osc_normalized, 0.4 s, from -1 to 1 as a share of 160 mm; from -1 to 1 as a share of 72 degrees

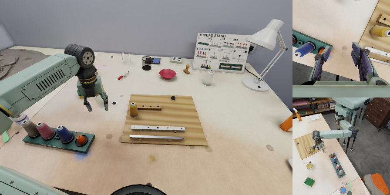R 681 147 913, 1 1 -100, 10 -100 -1, 62. Base. Camera 238 -12 1348, 73 -11 -67, -15 -99 0

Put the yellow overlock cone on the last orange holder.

[0.194, -0.540, -0.004, -0.003, 0.003, 0.000, -0.03, 0.000, 0.000, 0.000]
